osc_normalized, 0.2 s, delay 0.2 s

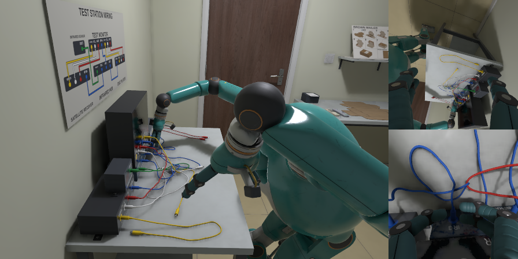R 605 -307 51, 19 7 -98, -4 100 6, 20, tips 0 -19 129, 12 18 130, -12 18 130. L 350 386 298, 12 -41 -90, 96 26 1, 126, tips 0 75 145, 12 -74 147, -12 -74 147. Base. Camera 418 820 613, -1 -92 -38, -100 0 4

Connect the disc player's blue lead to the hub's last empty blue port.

[-0.313, 0.062, 0.090, 0.008, 0.010, -0.185, 0.68, 0.000, 0.000, 0.000, 0.000, 0.000, 0.000, 0.000, -0.007, 0.004, 0.000, 0.000, 0.000, 0.000, 0.000, 0.000, -1.00, 0.000, 0.000, 0.000, 0.000, 0.000, 0.000, 0.000, 0.000, 0.000, 0.000, 0.000, 0.000]
